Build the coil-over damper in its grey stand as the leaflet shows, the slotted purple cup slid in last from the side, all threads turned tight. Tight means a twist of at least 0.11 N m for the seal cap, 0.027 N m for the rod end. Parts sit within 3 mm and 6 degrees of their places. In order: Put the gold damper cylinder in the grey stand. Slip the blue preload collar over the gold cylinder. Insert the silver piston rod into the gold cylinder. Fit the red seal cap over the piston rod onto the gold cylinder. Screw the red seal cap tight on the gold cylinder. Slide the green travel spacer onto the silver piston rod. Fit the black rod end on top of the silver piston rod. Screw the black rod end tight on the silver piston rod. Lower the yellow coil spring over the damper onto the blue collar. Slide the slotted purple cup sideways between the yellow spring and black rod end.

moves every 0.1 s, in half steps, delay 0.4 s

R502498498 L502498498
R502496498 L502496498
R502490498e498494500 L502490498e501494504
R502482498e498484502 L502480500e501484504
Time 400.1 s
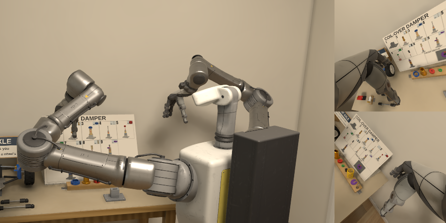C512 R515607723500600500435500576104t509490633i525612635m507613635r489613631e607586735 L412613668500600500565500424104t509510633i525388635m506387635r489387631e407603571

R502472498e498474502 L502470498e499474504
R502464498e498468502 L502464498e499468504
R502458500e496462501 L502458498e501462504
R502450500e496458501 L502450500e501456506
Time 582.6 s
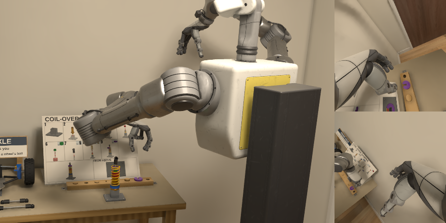C512 R526536719500600500435500576104t509490633i525612635m507613635r489613631e618515731 L480646712500600500412500452046t514480634i526419635m507418636r489457571e447595618

L500522498500514502500
hold
hold
hold
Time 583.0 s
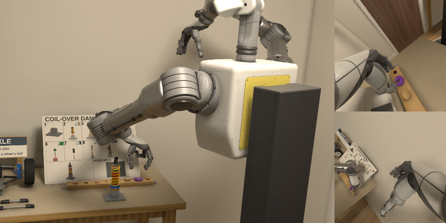C512 R526536719500600500435500576104t509490633i525612635m507613635r489613631e618515731 L480663712501600500402501483046t514480634i526419635m507418636r489457571e456597626

hold
hold
hold
L499512496m500501500
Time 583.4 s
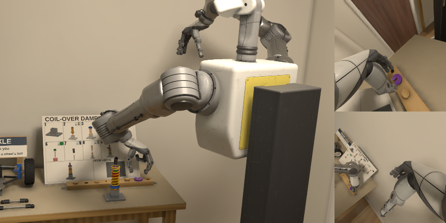C512 R526536719500600500435500576104t509490633i525612635m507613635r489613631e618515731 L479665712500600500401500486046t514480634i526419635m507418636r489457571e457597627

L499526494502500500500t500495500i499503500m500503499r500500499
L499532494t500499501i499501500m500502500r500499500
L501526496t500498500i500502500m500502500
L501514496t500501500i501500500m500500501r500500501
Li501500500
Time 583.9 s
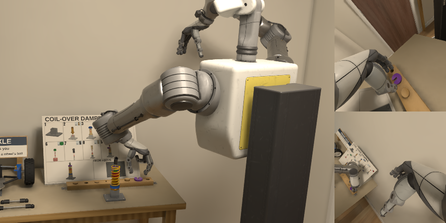C512 R526536719500600500435500576104t509490633i525612635m507613635r489613631e618515731 L479668712500600500401500486044t514479634i526419635m507419635r489457571e458598628

Li500499500m500499500
hold
hold
hold
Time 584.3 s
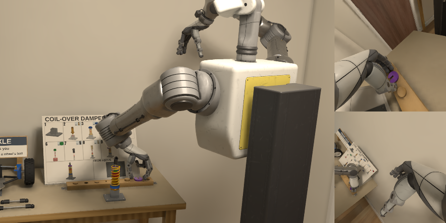C512 R526536719500600500435500576104t509490633i525612635m507613635r489613631e618515731 L479672712500600501401500486042t514478634i526421635m507420636r489457572e460599628

L500498498t500497500i500503500m500504500
L500500498t501496500i500505500m500505500
Lt501496500i500505500m500506500
Lt501496500i500505500m500506500
Li500505500m500506500
L501498496500498500500t500501500i499500500m500501499
L508498497500488500500t500499500i499500500r500500499
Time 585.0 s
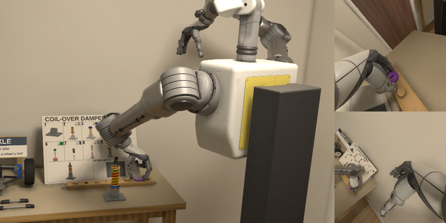C512 R526536719500600500435500576104t509490633i525612635m507613635r489613631e618515731 L479672712500600501401500486036t514476634i526424635m507424636r489457572e460599628

L516498498500476500500t500499500
L522498497500468500500r500500498
L523498495500464500500m500501500
L524498497500464500500
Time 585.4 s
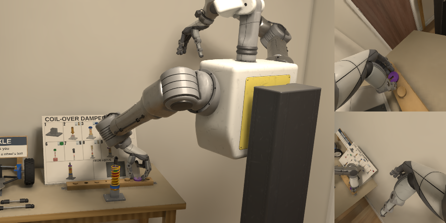C512 R526536719500600500435500576104t509490633i525612635m507613635r489613631e618515731 L479672712500600501401500485033t514476634i525426636m507428635r489457572e459600627

L524498499502464500500t500498500
L524500497502464500500i500501500m500501500
L524498497500466500500
L524498497500466500500
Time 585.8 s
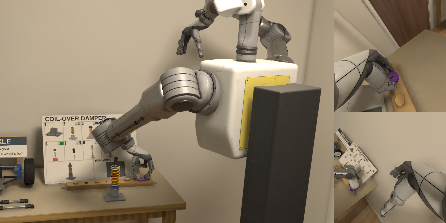C512 R526536719500600500435500576104t509490633i525612635m507613635r489613631e618515731 L484672712500600500408500462033t514476634i525426636m507427635r489457570e456605620

L524500499502464500500m500501500
L522498499502466498500
L520498497502472498500
L514500496502484500500
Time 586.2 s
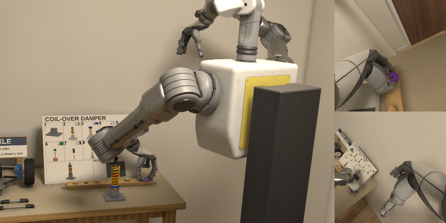C512 R526536719500600500435500576104t509490633i525612635m507613635r489613631e618515731 L489672713499600500420499440032t514475634i525426636m507428635r489457570e456611613

L506500497500494500500t500498500i500502500m500502500
hold
hold
L499496496i500501500m500501500
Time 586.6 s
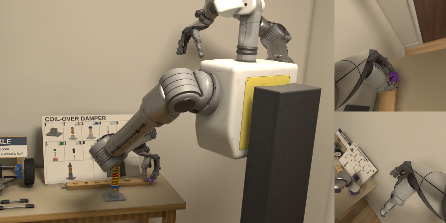C512 R526536719500600500435500576104t509490633i525612635m507613635r489613631e618515731 L493672713500600500436501423032t514475634i525427636m507428635r489457570e459616609

Lt500499500i500500499m500500499
Lt500501500i500499500m500499500
hold
Lt500502500i500498501m500498501
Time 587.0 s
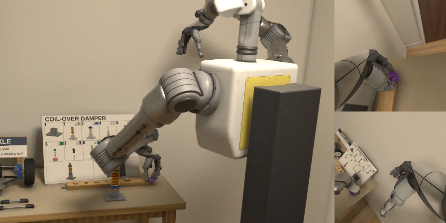C512 R526536719500600500435500576104t509490633i525612635m507613635r489613631e618515731 L494672713500600500437500422031t514475635i525427636m507429635r489457570e459616609

Lt500502500i500498500m500498500
L499498496500500502500t500503500i500496500m500495500r500500501
L499500494t499504500i500494500m500493500
L499504494t500502500i500495500r500500501
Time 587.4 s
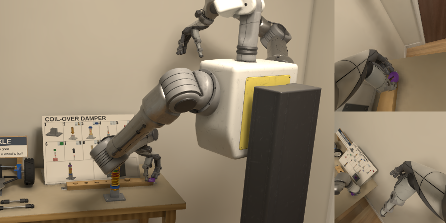C512 R526536719500600500435500576104t509490633i525612635m507613635r489613631e618515731 L493672713500600500437500422033t514476635i525426636m507428635r489457570e459616609

L499506496r500500501
L502504498t500499499i500500499
hold
L500498498
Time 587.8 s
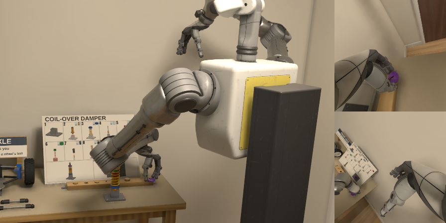C512 R526536719500600500435500576104t509490633i525612635m507613635r489613631e618515731 L493672712500600500437500422042t514479635i525421636m507422636r489457570e459617608

hold
hold
hold
L500498498t500499500i500501500m500503499
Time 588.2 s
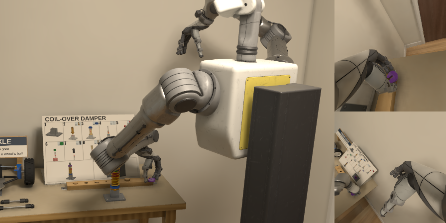C512 R526536719500600500435500576104t509490633i525612635m507613635r489613631e618515731 L493673712500600500437500422043t514479634i525420635m507420636r489457571e459617608

L500500500t501496500i500504500m500506499
Lm500505500
Li500504500m500504500
Lt500501500i500504500m500499500
Li500504500
Li500504500
L499496496i500504500
L499484496500502500500t500496500i500500499m500502500
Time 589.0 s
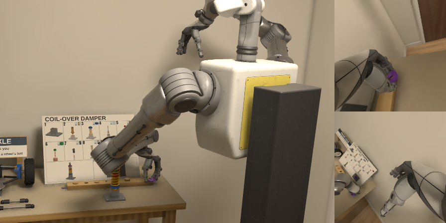C512 R526536719500600500435500576104t509490633i525612635m507613635r489613631e618515731 L493673713500600500437500422036t514477634i525425635m507425635r489457571e459617609

L499466496500504500500t500494500i500499500r500500497
L500442498500510500500i499500500m500502500
L500424498500518498500i500503500m500502500r500500497
L499408494498526498500i500505499r500499497
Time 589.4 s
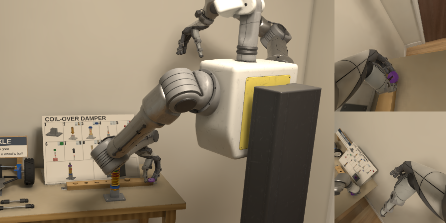C512 R526536719500600500435500576104t509490633i525612635m507613635r489613631e618515731 L493673712500600500437500423036t514479634i526428635m507424635r489457571e459616609

L498400488498530498500t500496499i500506499m500502499
L491404467498530498500t500495499m500502499r500499498
L483420442495530497500t500493499m500502499r500499497
L476444417495530497500t500492499i499505499m500502500
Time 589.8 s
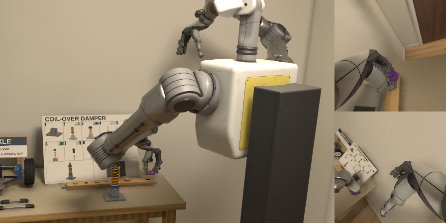C512 R526536719500600500435500576104t509490633i525612635m507613635r489613631e618515731 L493660712500600500430500429033t514475634i526426636m507426635r489456568e453609612

L472468403495530497500t500491499r500499497
L469486397495530497500t501491498i499507498m500503499r500499497
L469496395495532497500t501491498
L469500395496532499500
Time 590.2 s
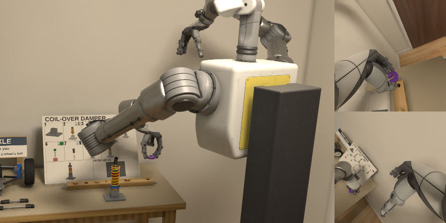C512 R526536719500600500435500576104t509490633i525612635m507613635r489613631e618515731 L491643704501600498416500446032t514475634i526427636m507427634r489455564e444601608

L465502400496530499500
L461502415496524499500
L458504431496518499500
L452504448496510499500
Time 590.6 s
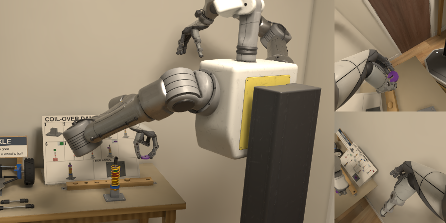C512 R526536719500600500435500576104t509490633i525612635m507613635r489613631e618515731 L486640686501600497407500463031t514475634i526428635m507428634r489454561e437599598

L448506463
L444508478
L444508488
L449506495
